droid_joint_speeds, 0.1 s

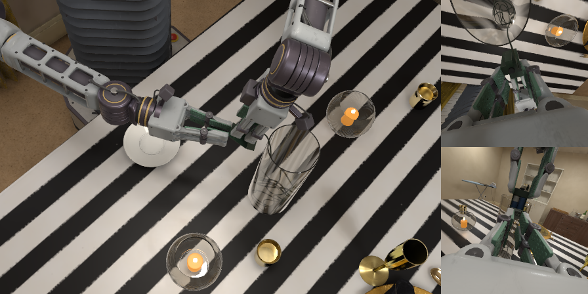R joints 64 6 -76 70 -32 14 -85, 654 290 276, 28 96 -1, 96 -28 -1, 14. L joints -54 141 46 66 135 -86 87, 668 339 344, -7 -20 -98, 96 -29 -1, 33. Torso joints 324. Camera 1092 209 1162, -41 8 -91, 2 100 8

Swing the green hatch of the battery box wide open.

[0.00, 0.00, 0.00, 0.00, 0.00, 0.00, 0.00, 0.77, 0.00, 0.00, 0.00, 0.00, 0.00, 0.00, 0.00, 0.79, 0.000]
